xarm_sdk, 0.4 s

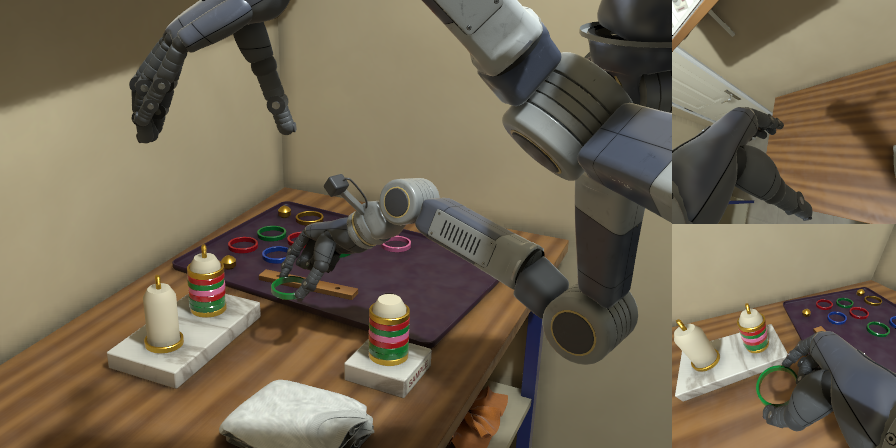R 472 -487 117, 57 23 -79, 39 -92 1, 37, tips 16 10 125, 15 81 125, 6 44 66, -10 42 58, -22 41 53. L 513 -39 508, 0 0 -100, -100 0 0, 96, tips 15 12 123, 21 -106 124, 4 -106 125, -13 -107 122, -28 -104 102. Base. Camera 418 681 721, -1 -92 -40, -100 1 -1
right.set_servo_cartesian([471.6, -486.6, 117.0, 179.6, -37.8, 23.1])
right.set_gripper_position(327)
right.move_thumb(15.7, 10.5, 124.5)
right.move_index(15.0, 80.8, 125.4)
right.move_middle(6.2, 43.9, 66.0)
right.move_ring(-10.3, 42.2, 58.0)
right.move_little(-21.7, 40.7, 52.9)
left.set_servo_cartesian([512.9, -38.6, 507.6, 179.9, 0.1, -90.0])
left.set_gripper_position(850)
left.move_thumb(15.1, 12.0, 123.1)
left.move_index(21.1, -105.7, 124.2)
left.move_middle(4.0, -106.2, 125.3)
left.move_ring(-12.5, -106.9, 121.5)
left.move_little(-28.1, -104.4, 102.2)
base.move(0.0, 0.0, 0.0)

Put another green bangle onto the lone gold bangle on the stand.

right.set_servo_cartesian([563.8, -470.2, 154.9, 180.3, -37.9, 21.4])
right.set_gripper_position(194)
right.move_thumb(17.3, 16.5, 124.5)
right.move_index(15.9, 74.2, 125.0)
right.move_middle(6.1, 43.9, 65.9)
right.move_ring(-10.6, 41.6, 58.5)
right.move_little(-21.3, 40.7, 52.9)
left.set_servo_cartesian([513.1, -38.4, 507.7, 179.9, 0.2, -90.0])
